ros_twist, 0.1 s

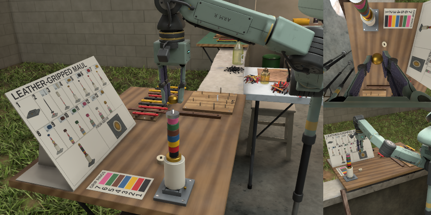R 704 233 217, 0 0 -100, 94 -33 0, 27. Base. Camera 735 983 492, 0 -92 -38, -100 1 -4

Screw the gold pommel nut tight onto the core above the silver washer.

twist: {linear: {x: 0.005, y: 0.186, z: 0.121}, angular: {x: 0.00, y: 0.00, z: 0.00}}
gripper: {position: 0.018}
cmd_vel: {linear: {x: 0.000, y: 0.000}, angular: {z: 0.00}}
